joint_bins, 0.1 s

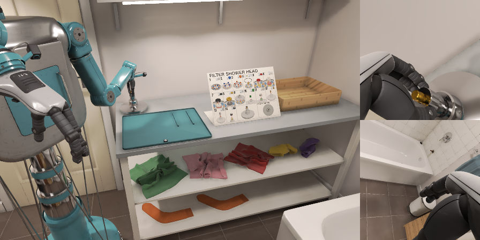R joints 66 32 -34 107 43 -109 39, 524 -217 1229, 0 0 -100, 100 0 0, 96, tips 15 -12 123, 21 106 124, 4 106 125. L joints 9 10 99 101 -31 -80 38, -59 666 913, 0 0 -100, 78 -62 -1, 26, tips 16 -27 124, 24 -69 125, 6 -68 125. Torso joints 431. Base. Camera 898 -427 1465, -43 77 -47, 88 48 -3

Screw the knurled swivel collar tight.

128 128 128 128 128 128 128 255 128 128 128 128 128 128 128 128 128 110 122 127 132 168 135 98 30 128 128 128 128 128 128 128 128 128 128 128 128 128
